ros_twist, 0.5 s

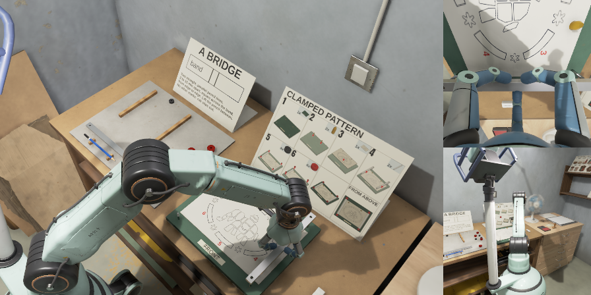R 439 -319 67, 0 1 -100, 87 -50 0, 22, tips 0 -19 131, 15 7 130, -19 11 132. Base. Camera -50 -574 1147, 44 45 -78, 72 -70 1

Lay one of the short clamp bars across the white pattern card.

twist: {linear: {x: -0.003, y: -0.002, z: -0.021}, angular: {x: -0.01, y: 0.01, z: 0.00}}
gripper: {position: 0.008}
thumb: {thumb_x: 0.000, thumb_y: 0.000, thumb_z: 0.000}
index: {index_x: 0.000, index_y: 0.000, index_z: 0.000}
middle: {middle_x: -0.001, middle_y: -0.002, middle_z: -0.002}
cmd_vel: {linear: {x: 0.000, y: 0.000}, angular: {z: 0.000}}
